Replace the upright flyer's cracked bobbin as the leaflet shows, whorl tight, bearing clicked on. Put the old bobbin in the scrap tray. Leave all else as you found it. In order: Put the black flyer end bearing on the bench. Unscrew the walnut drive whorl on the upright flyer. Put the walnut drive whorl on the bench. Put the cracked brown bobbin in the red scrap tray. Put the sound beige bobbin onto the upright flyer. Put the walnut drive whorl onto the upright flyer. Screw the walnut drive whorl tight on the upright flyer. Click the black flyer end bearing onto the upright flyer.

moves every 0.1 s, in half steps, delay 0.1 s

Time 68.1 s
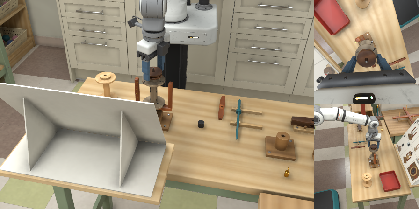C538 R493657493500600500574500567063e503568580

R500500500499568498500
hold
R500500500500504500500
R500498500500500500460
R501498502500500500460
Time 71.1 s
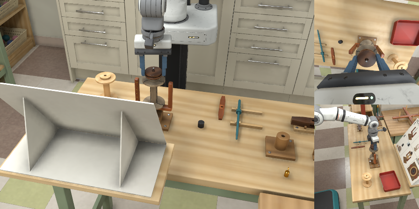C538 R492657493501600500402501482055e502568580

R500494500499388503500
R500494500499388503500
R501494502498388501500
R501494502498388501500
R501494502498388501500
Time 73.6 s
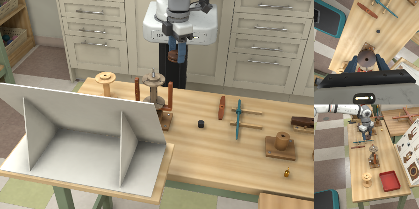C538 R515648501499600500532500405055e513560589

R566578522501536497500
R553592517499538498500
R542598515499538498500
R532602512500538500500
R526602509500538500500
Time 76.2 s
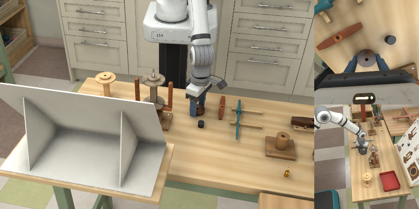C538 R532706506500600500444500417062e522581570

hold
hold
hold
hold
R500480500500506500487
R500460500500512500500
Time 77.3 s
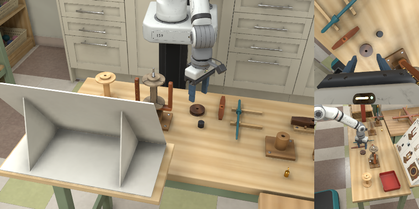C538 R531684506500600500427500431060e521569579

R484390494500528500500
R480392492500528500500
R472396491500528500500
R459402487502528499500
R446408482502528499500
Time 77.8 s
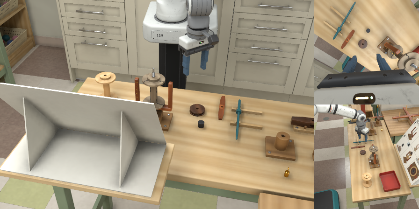C538 R524656504500600500412500452060e516560588

R432424476500526500500
R421444474501526502500
R411470470501528502500
R407492467500528500500
R413514470500528500500
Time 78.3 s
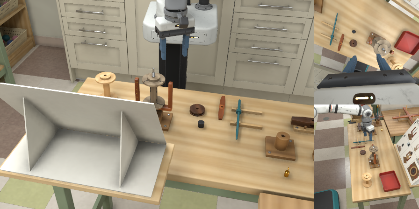C538 R504644497500600500403500475060e508562586

R428526477500528500500
R454538486500528500500
R474546491498528501500
R491552497498528501500
R497552499500526500500
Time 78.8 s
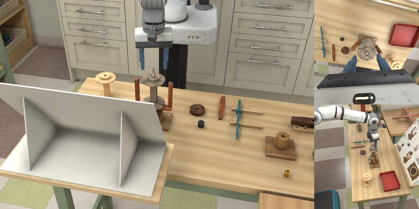C538 R493654493500600500400500500060e503567581

R500542500500522500500
R501530502500516500500
R501514502
hold
hold
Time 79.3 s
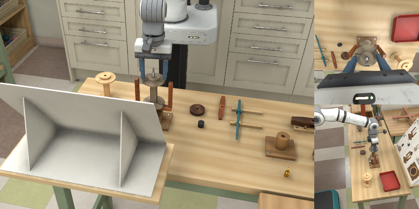C538 R492661493500600500401500511060e502569579

R500498500500500500460
R500500500500500500460
R500500500500500500460
R501500502500500500460
R501498502500500500460
R500498500500500500490
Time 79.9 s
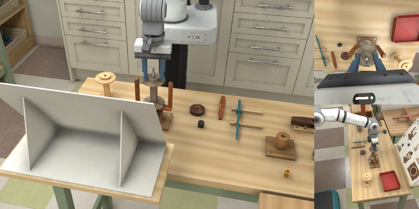C538 R493661493500600500401500512041e502569579

R500498500500500500490
R500500500500500500490
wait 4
R500478500498502501500
R500456500498504501500
R501432502500504500500
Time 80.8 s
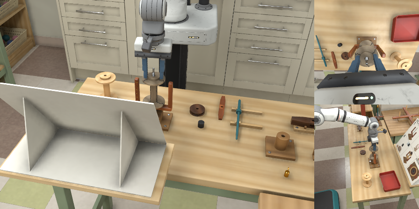C538 R493657493500600500401500513040e503568580

R499418503500506500500
R500402500500508500500
R500392500500508500500
R500396500500506500500
R498406501500506500500
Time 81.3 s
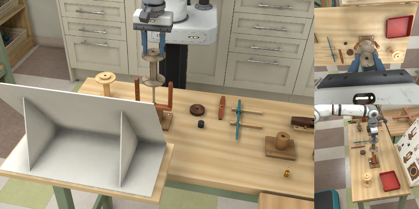C538 R493632493500600500402500519040e503564585

R496420501500506500500
R489434498500506500500
R472458495502508499500
R454480493502508499500
R433504491500506500500
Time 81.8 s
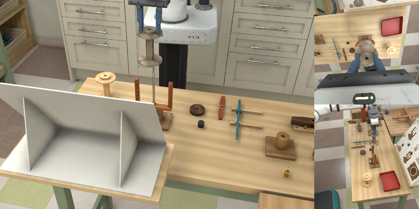C538 R487618492500600500403500525040e501565584

R418520487498506501500
R408536486500506500500
R405548486500506500500
R405554486500508500500
R409556488498508501500
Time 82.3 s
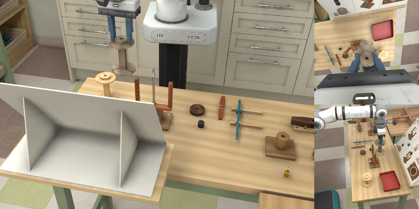C538 R464628489501600500405500530040e490573578

R412560488498506501500
R414566489501506502500
R419572488501506502500
R424578489500508500500
R435582491498508501500
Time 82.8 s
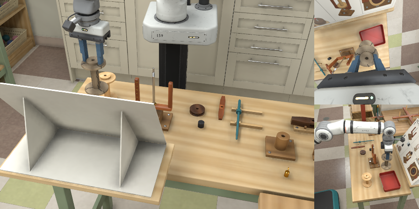C538 R443645486500600500407500536040e478587572

R449584494498506501500
R467578494500506500500
R479568498500506500500
R490552500500506500500
R498538501
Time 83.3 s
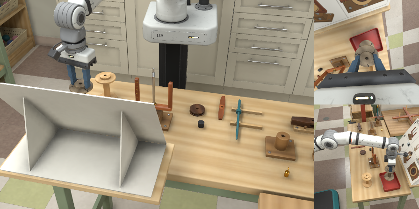C538 R434664485500600500409500541040e473597569

R501520502
hold
hold
R500498500
hold
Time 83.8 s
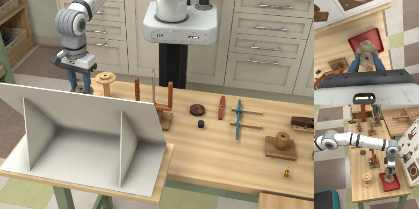C538 R434667485500600500409500542040e472597569

R500506500
R501518502
R501532502
R500542500
R500544500
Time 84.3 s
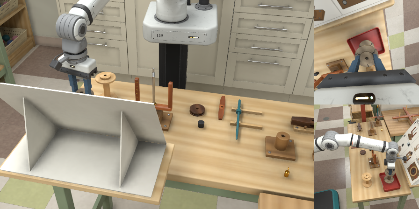C538 R434673485500600500409500542040e472599568

R500538500
R501530502
R500520500
R500510500
hold
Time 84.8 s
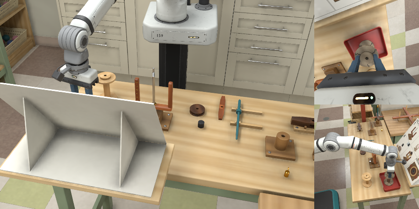C538 R434680485500600500409500542040e472601567

hold
R500500500
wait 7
R500500500500500500519
hold
hold
hold
hold
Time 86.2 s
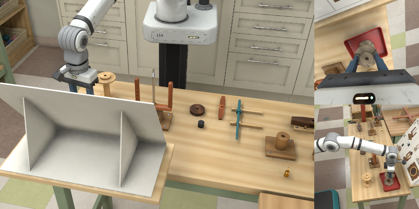C538 R434680485500600500409500542059e472601567

hold
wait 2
R499482503
R501468504500502500500
R504460517
R511466534500502500500
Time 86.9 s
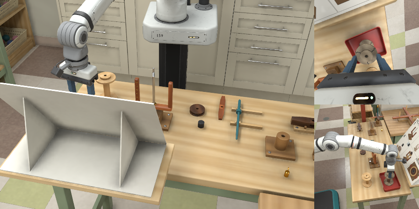C538 R435675486500600500409500542059e472597569

R518474558
R525484578
R529492592500502500500
R532498599
R534502601
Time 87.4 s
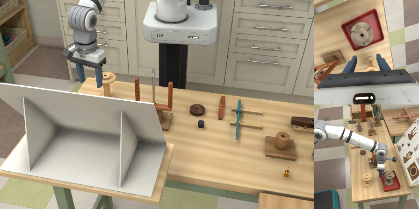C538 R441672505500600499410500544059e477574582

R530504596502502499500
R525506582
R521508568
R516512547
R509516528500502500500
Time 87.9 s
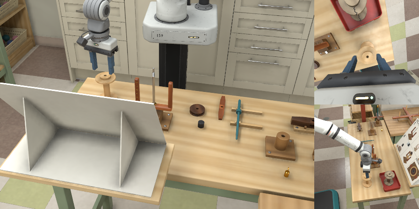C538 R447673525500600500411500545059e481562593

R504514512
hold
hold
hold
R499510498
R499520498
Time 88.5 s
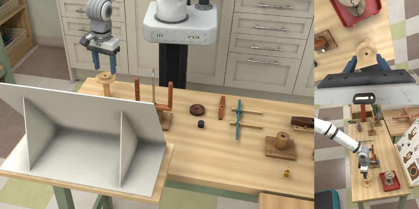C538 R448675527500600500411500545059e481562593

R499524498
R499522498
R499516498
R499512498
hold
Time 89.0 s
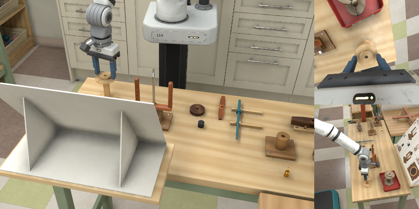C538 R448681526500600500411500545059e480565591

hold
R501498502500500500460
R501498502500500500460
R500500500500500500460
hold
R500500500500500500460
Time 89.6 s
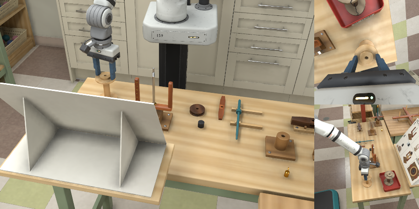C538 R448681526500600500411500545045e480565591

R500498500500500500460
R500500500500500500490
R500500500500500500490
R501500502500500500490
hold
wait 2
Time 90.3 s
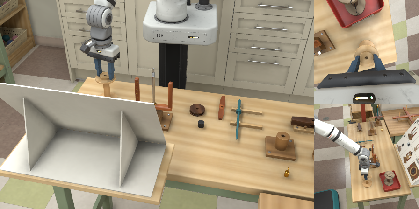C538 R448681526500600500411500545041e480565591

hold
R500478500500498500500
R500456500500496500500
R500432500500492500500
R502418499500490500500
R505402494500490500500
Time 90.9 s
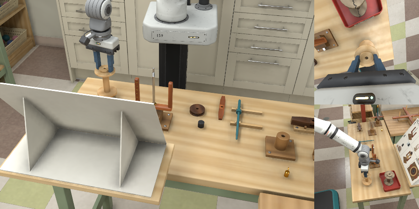C538 R448669526500600500409500541041e483560596

R510394493500492500500
R516392489500492500500
R521394485500490500500
R527398479500490500500
R535400473502490499500
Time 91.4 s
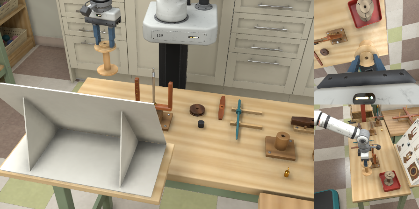C538 R452642523500600499406500533041e489553603

R545408466502490499500
R555418460500490500500
R566432452500490500500
R574444446500490500500
R583462440500490500500
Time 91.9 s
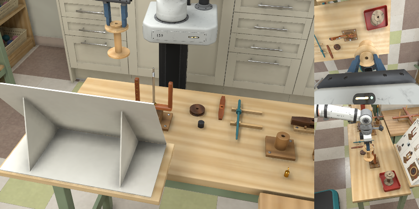C538 R467622512500600500403500525041e495554600

R586476438500490500500
R584490439500490500500
R578500444499490498500
R566508452499492498500
R554512462497492499500
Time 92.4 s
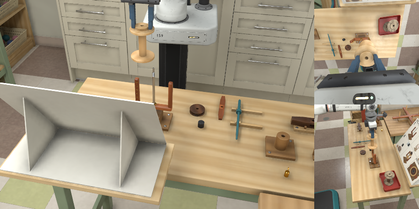C538 R487619497500600500401500516041e501561588

R536518475500492500500
R518520487500494500500
R507514495
hold
hold
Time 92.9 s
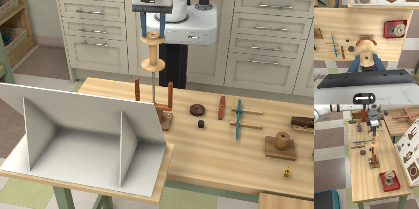C538 R493623493500600500401500512041e503563585

hold
R500506500
R500514500
R498520501
R498522501
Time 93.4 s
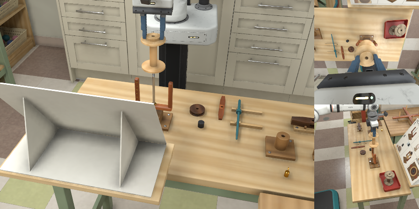C538 R493626493500600500401500512041e503563585

R500524500
R501528502
R501540502
R500550500
R500562500
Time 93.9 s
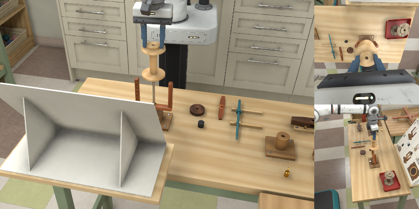C538 R493635493500600500401500512041e503564584

R500570500
R500574500
R500572500
R501566502
R501558502
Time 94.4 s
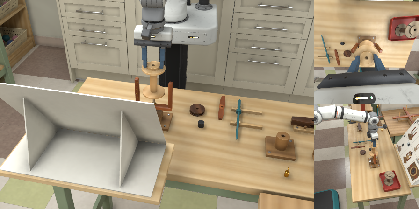C538 R493653493500600501401500512041e503567581

R500544500
R500530500
R500518500
R500512500
hold
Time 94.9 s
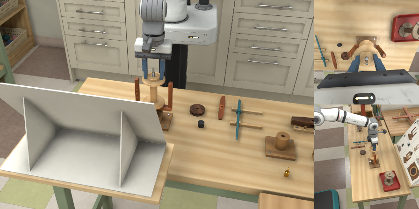C538 R493661493500600500401500512041e502569579

hold
R500502500500498500519
hold
R500502500500500500500
hold
hold
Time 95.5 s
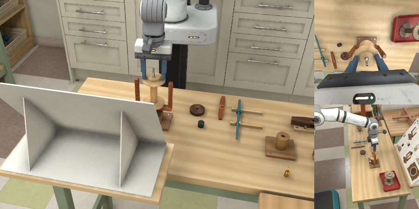C538 R493661493500600500401500512060e502569579

hold
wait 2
R500480500500494500513
R500460500500486500500
R501438502500478500500
R507430503500474500500
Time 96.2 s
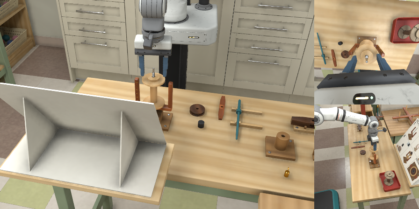C538 R493654493500600500400500503070e503567581

R521432505500470500500
R538446513500470500500
R564466522500470500500
R585484528500470500500
R596506533500468500500
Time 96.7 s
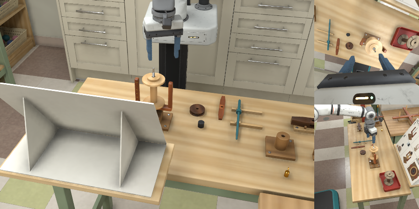C538 R505643497500600500403500476073e508561587

R595528531500468500500
R584554529500470500500
R572574523500470500500
R557590519502470499500
R543598516502470499500
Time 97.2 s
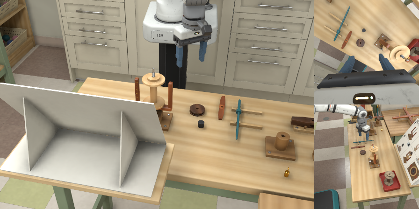C538 R525657504500600500413500451073e517561588

R531604513500470500500
R523604508500470500500
R516604506500470500500
R512602504500468500500
R507590503499468498500
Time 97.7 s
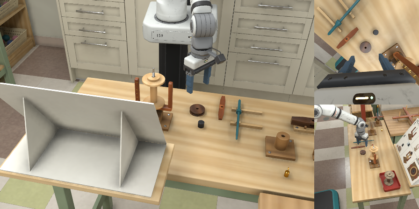C538 R531684506500600501430500429073e521570579

R504574502499470498500
R501558502500476500500
R501544502500484500500
R500524500500492500500
R498510501
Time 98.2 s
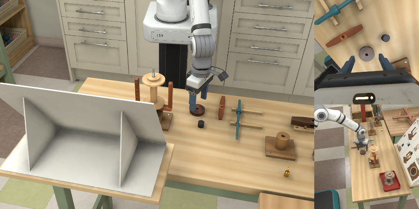C538 R532699506500600501444501417073e522577573

hold
hold
hold
R500512500
R500524500
R501530502
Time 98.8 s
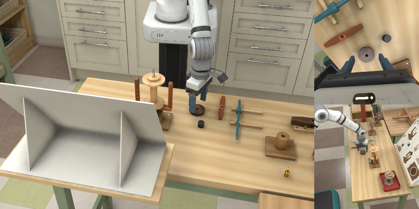C538 R532701506500600501444500417073e522578572

R499528503
R499522503
R500514500
hold
R500502500
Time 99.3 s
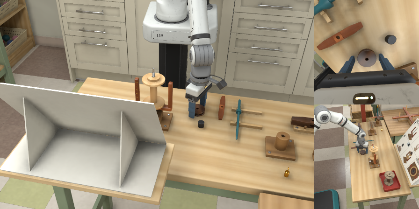C538 R532706506500600501444500417073e522581570

R500500500498500501460
R500500500500500500460
R500498500500498500460
R498500501500500500460
R498500501500500500460
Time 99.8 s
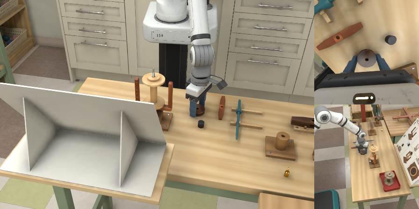C538 R532706506500600500445500417056e522581570

R501500502500500500490
R500500500500500500490
R500500500500500500490
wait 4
R500480500500492500500
R500456500500482500500
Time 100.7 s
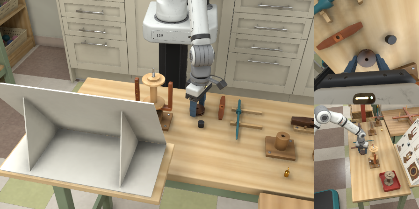C538 R532705506500600500446500416055e522580570

R500432500500472500500
R497418499500464500500
R493406497500460500500
R491396497500460500500
R487392495500460500500
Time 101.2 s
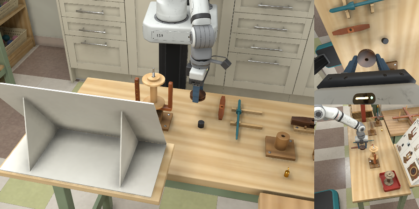C538 R530684506500600500475500403055e520569579

R481392494500460500500
R473396489501460502500
R465398488501460502500
R453406484500460500500
R442414479500460500500
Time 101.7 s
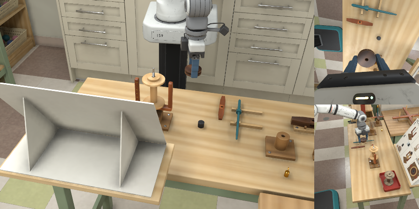C538 R523657503500600500511500401055e516561588

R427428475500460500500
R416446471501460502500
R411468470501460502500
R413486470500460500500
R424500475500460500500
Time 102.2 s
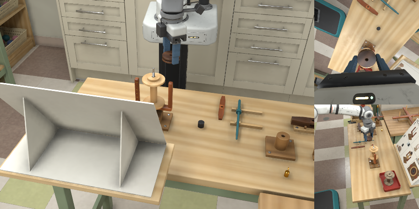C538 R502645496500600500545500411055e507563586

R437508480500460500500
R462516487501468502500
R481520494500476500500
R493514497498486501500
hold
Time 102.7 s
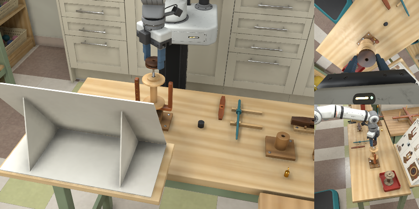C538 R492648493500600500566500425055e503566582

hold
hold
R500508500
R498516501
R500522500
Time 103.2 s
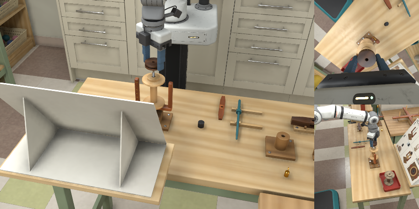C538 R493650493500600500567500425055e503567582

R500524500
R501524502
R500522500
R500516500
R500514500
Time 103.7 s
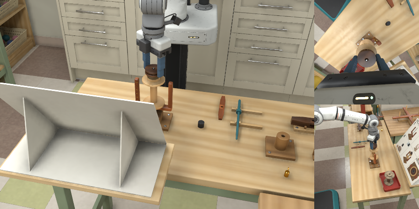C538 R493656493500600500567500425055e503568580

R501510502
R501508502
hold
hold
R500502500500546500500
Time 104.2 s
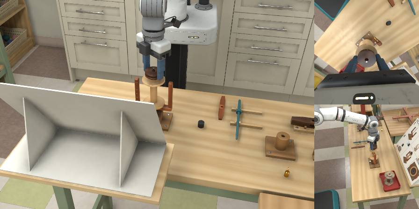C538 R492657493500600500567500425055e502568580

R500502500500594500500
R500504500500616500500
R500504500500618500500
R500502500499618498500
R500502500499618498500
